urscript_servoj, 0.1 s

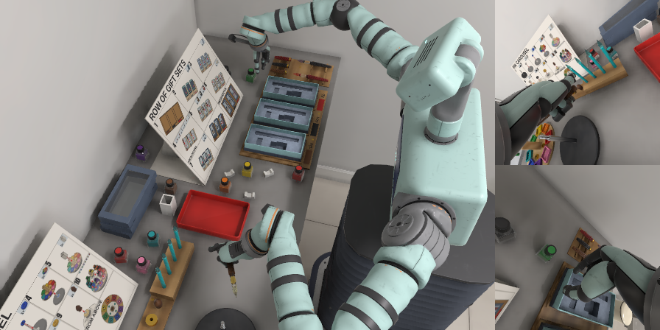R joints 89 67 -101 60 -117 100 -95, 554 -474 100, -1 28 -96, -27 -93 -27, 15, tips 13 20 104, 13 59 105, 5 37 62. L joints 49 79 -43 136 83 -111 127, 436 289 147, 0 0 -100, -91 -42 0, 0, tips 45 -84 66, 20 -39 47, 4 -38 45. Torso joints 237. Base. Camera 277 723 1142, 16 -59 -79, -97 -26 0
servoj([1.5576, 1.1641, -1.7613, 1.0557, -2.0441, 1.7368, -1.6543]) # right
rq_move(207) # right
set_thumb([0.013, 0.020, 0.104]) # right
set_index([0.013, 0.059, 0.105]) # right
set_middle([0.005, 0.037, 0.062]) # right
servoj([0.8558, 1.3821, -0.7532, 2.3667, 1.4408, -1.9340, 2.2126]) # left
rq_move(255) # left
set_thumb([0.045, -0.084, 0.066]) # left
set_index([0.020, -0.039, 0.047]) # left
set_middle([0.004, -0.038, 0.045]) # left
set_torso([0.237])
set_base([0.000, 0.000, 0.0000])

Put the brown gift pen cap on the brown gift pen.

servoj([1.5539, 1.1771, -1.8420, 1.0034, -2.1890, 1.7815, -1.9297]) # right
set_index([0.013, 0.060, 0.105]) # right
servoj([0.8521, 1.3777, -0.7561, 2.3628, 1.4351, -1.9323, 2.2103]) # left
set_index([0.020, -0.041, 0.046]) # left
set_middle([0.004, -0.040, 0.043]) # left
set_torso([0.239])
set_base([0.000, 0.000, -0.0001])
